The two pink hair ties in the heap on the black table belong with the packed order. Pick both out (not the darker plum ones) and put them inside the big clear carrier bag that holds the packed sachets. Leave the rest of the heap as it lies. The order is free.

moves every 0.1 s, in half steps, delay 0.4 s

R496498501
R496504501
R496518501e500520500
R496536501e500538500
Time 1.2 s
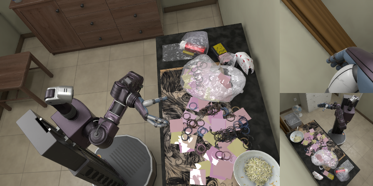C557 R478701350599512496496499400081t513490603i518589604m503590605r489590602l476588586e435750418

R498548501e500550500
R498550501e500550500
R496546501e500548500
R496534501e500536500
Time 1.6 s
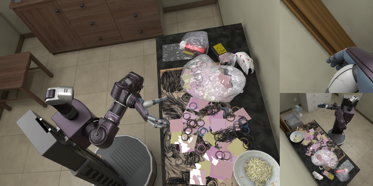C557 R478706350599512496496499400081t513490603i518589604m503590605r489590602l476588586e435754418

Re503518497
hold
hold
hold
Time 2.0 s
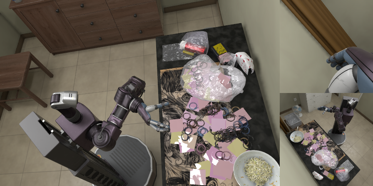C557 R478714350599512496496499400081t513490603i518589604m503590605r489590602l476588586e435763418

hold
hold
Ri499500500m500494500r500499500
Ri497500500m500472495r500483501l501493503
Ri496500500m501453477r501456489l503469505
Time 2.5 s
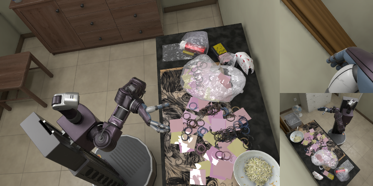C557 R478714350599512496496499400081t513490603i518589604m503590605r489590602l476588586e435763417

Ri496500500m502456463r502446464l506449489
Rm502474466r502462455l505453465
Rr501486464l504475460
Rm500498493l501495476
Rm500499495r500500496l500500493
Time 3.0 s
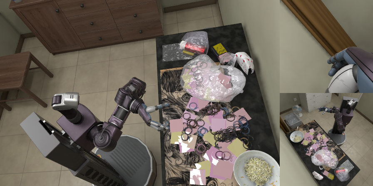C557 R478714350599512496496499400065t513490603i514589604m504545586r490548592l478558591e435763417

R498504501t500505501i500495501m500500496r500500498l500500497
R507530501499496509500t500510499i500489496e519524493
R519560505497492519500t500512495i500488492e536548481
R530586505495490526500t500513489i500491489e539564478
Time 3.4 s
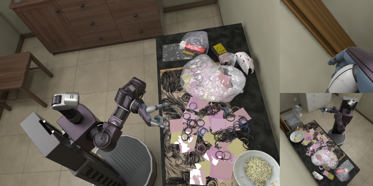C557 R478714350599512496496499400060t513489603i513588604m505537565r491534557l482532553e435763417

R533598506494488528500t500511488i500492489e522566489
R531600507495488530500t500512491i500490493e502556499
R527602509496488532500t501511495i501489496e490554508
R525602509497488531500t501510498i501491499e486546508
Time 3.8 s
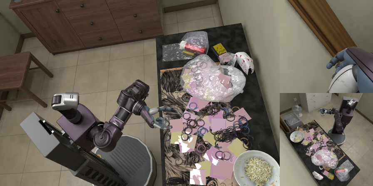C557 R482725351598522500500497400040t513503600i513573598m505537562r491534555l482532550e440771415

R525604507497488529500t501511499i501489500e483546507
R524604506495488530500i501495500e483548507
R522604506495488530500i501495500e483548505
R520606507496488532500t500501500i500499499e484548502
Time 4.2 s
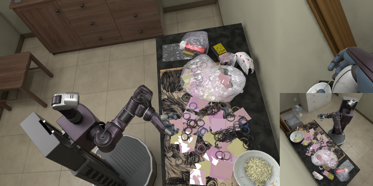C557 R489749353590544507511494401019t514517591i514560592m505537562r491534555l482532550e440782415

R518604508496488532500t500499499i501492497m500500499r500500499l501501499e485550500
R516606509496488532500t500497500i500499500m501500500r500500501e485550495
R514606507495488530500t501503498i501495498m500500499r501500500l500500499e483550494
R512608508495488530500t502515494i502488494m500500498r500500498l500500498e481548495
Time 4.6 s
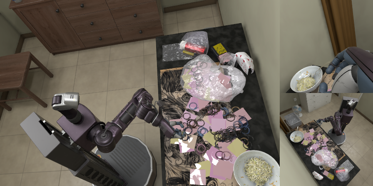C557 R493771354578562512520494402009t514524590i515555591m505537562r491534555l482532550e436792416

R510606509495488530500t500502500i500498500m499500500r500501500l500499500e482548492
R507608508496488532500t500498502i499505503m500500501r500500501l500500501e482548488
R505606507495490530500e481546486
R505602507496490527500
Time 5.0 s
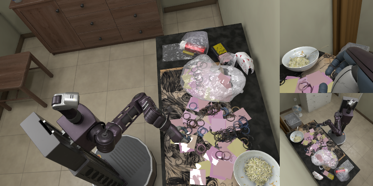C557 R496793356562577515529495405000t515530587i516546587m505537561r492534554l482533549e433802415

R503590507497490525500
R500554504498494516500
hold
R498500501
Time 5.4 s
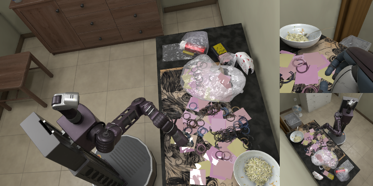C557 R497812357546587516536498407007t515525590i515553592m505537562r492534556l482533550e429812413

R498498501
hold
hold
hold
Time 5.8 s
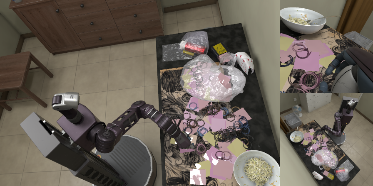C557 R497819358539591516539500408008t515525590i515554592m505537562r492534556l482533550e427815411

R496496501
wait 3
R512516504e500516489
R525536507e497534477
R534556510e494552464
R534566510e489558457
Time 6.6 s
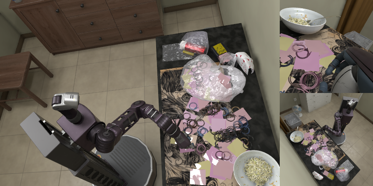C557 R497819358539591516539500408008t515525590i515554592m505537562r492534556l482533550e427815411

R525564507e485556457
R513556506e484548459
R505542502e485538467
R500534500e486528475
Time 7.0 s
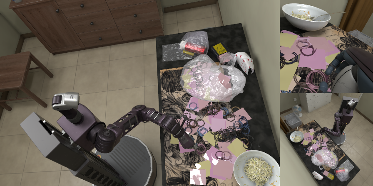C557 R503829359539591516538500408008t515525590i515554592m505537562r492534556l482533550e426824405

R500526500e490522480
R498522501e491520482
R498512501
R498504501
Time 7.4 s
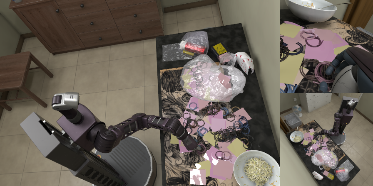C557 R505839360539591516538500408008t515525590i515554592m505537562r492534556l482533550e423832399

hold
hold
Rt499505500i500496500
hold
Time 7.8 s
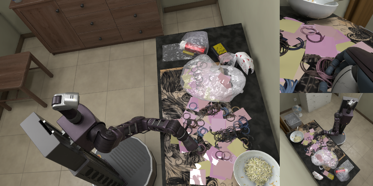C557 R505841360540590516539500408008t515525590i515553591m505537562r492534556l482533550e422834396

Rt500504500
Rt500502500i501496500
Rt500502500i501496500
Ri501496500
Rt500503500i500496500
Ri500496500
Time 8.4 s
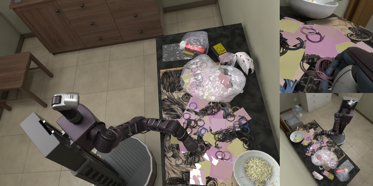C557 R505841360539590516538500408002t515529590i515551591m505537562r492534556l482533550e422834396

Rt500503500i500496500
Rt500504500i500500501
Ri500501500
Rt500504500
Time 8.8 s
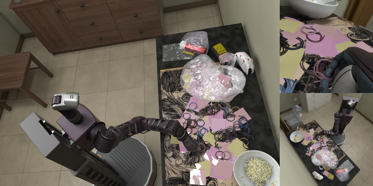C557 R505841360539590516538500408000t515531590i516546592m505537562r492534556l482533550e422834396

Rt500505500
hold
Rt499504500
Rt499502498i500497499r500500499
Rt500505496i501493497m500500498r500500498l500500498
Rt501508494i502491495m500500497r500500497l501500498
R498498501t501508495
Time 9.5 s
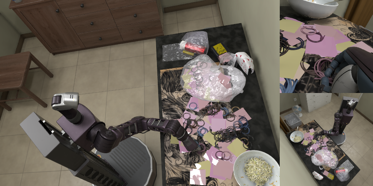C557 R505841360539590516539500408000t515534591i515548592m505537562r492534555l482533550e422834396

R498492501m500500497r500500498l501501498
R498480501m500500497r500500498
R498468501t500505497i499496498r500500498l500500498e514480514
R498456501t499502498i498498499m500500497r500500498l500500498e519466527
R498450501r500500498e522456534
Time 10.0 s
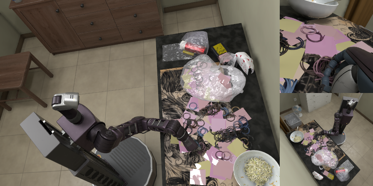C557 R505841360539591516539500408000t516535590i518545591m505537559r492534553l483533548e422834396

R498456501l500500498e520462529
Rt501503499m500501499r499501499l500501499
R498492501
hold
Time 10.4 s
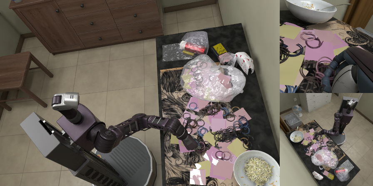C557 R505834360539590516539500408000t514535590i516545591m505537555r492534550l482534546e426828401

Rr500501499
hold
R498502501
R498518501e493516488
R498534501e485530478
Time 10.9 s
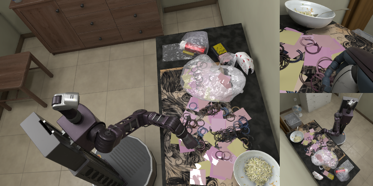C557 R505830360539591516539500408000t515535590i516546591m505538554r491535549l482535545e427826403

R497540499e482536471
R498536501e484532472
R498528501e487526477
R498520501e491518482
R497510499t500500499i500500499m500500502r500500501l500500501
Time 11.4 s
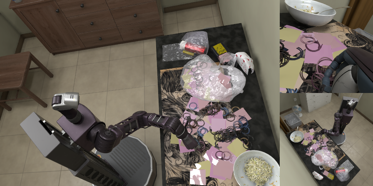C557 R505835360539591516539500408000t515535590i516546591m505538554r492535549l482535545e424830399

Rt500494500i499505500m500499505r500499504l501499503
R498500501t500491501i499508501m500499504r500499503l500500503
Rt500491501i499508501m500498504l500499504
Ri499504501m500499503r500500502l500499503
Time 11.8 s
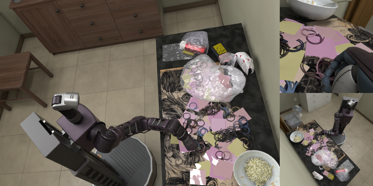C557 R505840360539591516539500408000t515535590i516546591m505538554r492535549l482535545e422834396

Rm500500504
hold
Rr500500502
hold
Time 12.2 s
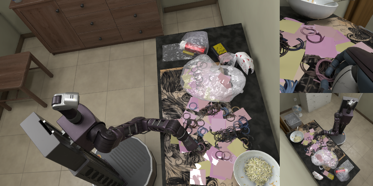C557 R505841360539591516539500408005t514527591i515553591m506536559r492534552l482534548e422834396

hold
R498498501
R498496501t500505500i501495500
hold
Ri501495500
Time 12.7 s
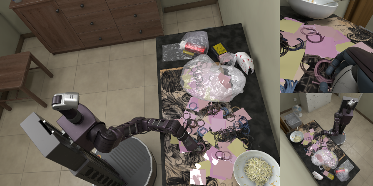C557 R505841360539591516539500408008t514525591i515554592m506536563r492534555l482533550e422834396

Ri500495500
Rt500502500i500495500
Rt500502500i500495500
Rt500503500i501495499
Rt500504500i501495499
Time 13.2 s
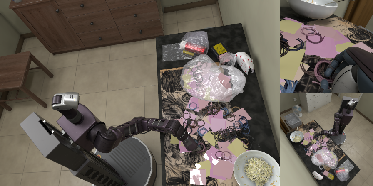C557 R505840360539591516539500408000t514529591i516548592m506536563r492534555l482533550e422834396

Rt500504500i501495499
R498492501t500505500i500496499
R498484501t500505499e509486512
R500474500t500506499e513478521
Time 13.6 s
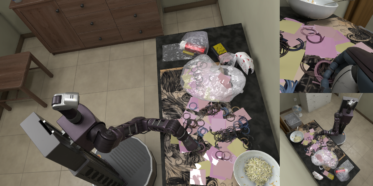C557 R505840360539591516539500408000t514532591i516543592m506536563r492534555l482533550e422834396

R498468501t501506499i501497498e516472524
R498460501t501507499e519466525
R498458501t501502498i500499498e519462527
R498470501i500499499e514474518
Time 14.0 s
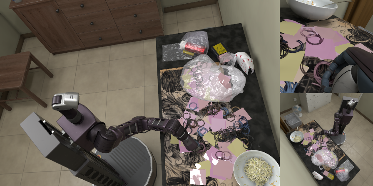C557 R505838360539591517539500408000t514534592i516542593m506536563r492534555l482533550e424832398

R498486501t501502497i500498498e507490508
Rt501507496i501494496m500500497r500500497l500500498e503498501
Rt501505498i501496498l501500498
Rt501505498i501496498
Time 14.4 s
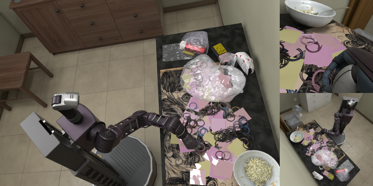C557 R505831360539591516539500408000t514535592i516543593m506536563r492534555l482533550e427826403

Rt501504498i501497498m500500497r500501498l500501498
Rt501503498i500498498
Ri500498498m500500499r500500499l500500499
hold
